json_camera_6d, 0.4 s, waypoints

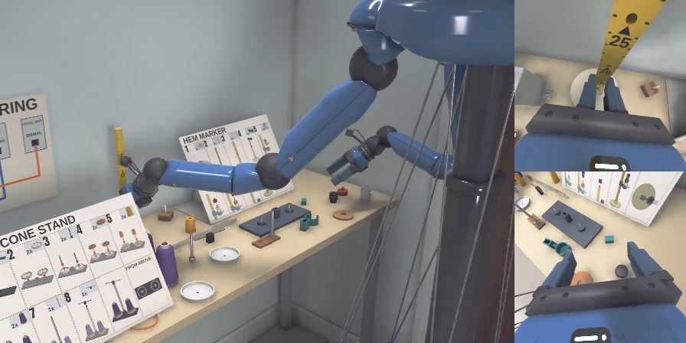R 260 13 1946, -79 58 20, -3 -36 93, 94. L -391 99 1695, -53 44 72, 70 -25 67, 19. Base. Camera 822, 1 -93 -36
{"right": {"position": [0.260, 0.013, 1.946], "rotation": [-0.613, -0.732, -0.299, -0.031, -0.356, 0.934], "gripper": 0.094}, "left": {"position": [-0.391, 0.099, 1.695], "rotation": [-0.475, -0.863, 0.175, 0.700, -0.250, 0.668], "gripper": 0.019}, "base": [0.000, 0.000, 0.000]}

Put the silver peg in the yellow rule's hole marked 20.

{"right": {"position": [0.260, 0.014, 1.946], "rotation": [-0.612, -0.732, -0.299, -0.031, -0.356, 0.934], "gripper": 0.094}, "left": {"position": [-0.391, 0.097, 1.694], "rotation": [-0.469, -0.863, 0.190, 0.707, -0.238, 0.666], "gripper": 0.038}, "base": [0.000, 0.000, 0.000]}
